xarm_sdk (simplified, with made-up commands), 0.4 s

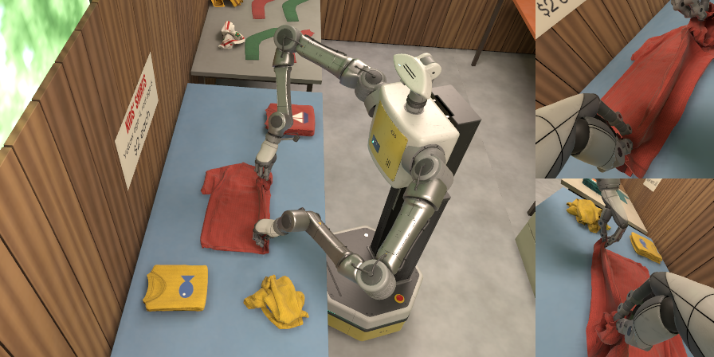R 501 -209 104, 1 0 -100, 74 67 0, 0, tips 20 55 130, 27 65 137, 7 58 135, -11 54 132. L 589 77 60, 0 1 -100, -74 67 0, 0, tips 20 -57 129, 27 -66 137, 5 -56 134, -11 -54 131. Base. Camera 946 1076 1590, -22 -63 -74, -96 29 4
right.set_servo_cartesian([501.4, -209.5, 104.0, 179.8, 0.3, 132.4])
right.set_gripper_position(0)
right.move_thumb(19.6, 54.7, 129.8)
right.move_index(27.1, 64.7, 136.6)
right.move_middle(6.5, 57.9, 134.6)
right.move_ring(-11.3, 53.6, 131.6)
left.set_servo_cartesian([588.9, 76.6, 59.8, 179.9, 0.4, -131.9])
left.set_gripper_position(0)
left.move_thumb(20.0, -56.7, 128.7)
left.move_index(27.3, -65.9, 137.0)
left.move_middle(5.3, -56.3, 134.0)
left.move_ring(-11.0, -53.5, 131.4)
base.move(0.0, 0.0, 0.0)

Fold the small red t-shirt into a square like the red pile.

right.set_servo_cartesian([470.5, -199.1, 92.7, 179.9, 0.2, 132.4])
right.move_thumb(23.6, 84.7, 109.8)
right.move_index(19.9, 33.6, 121.6)
right.move_middle(5.2, 45.3, 127.6)
right.move_ring(-11.3, 53.4, 131.6)
left.set_servo_cartesian([574.8, 81.5, 55.5, 179.8, 0.3, -132.1])
left.move_thumb(23.0, -83.5, 110.6)
left.move_index(20.4, -34.1, 121.7)
left.move_middle(5.5, -45.2, 127.9)
left.move_ring(-11.0, -53.4, 131.4)
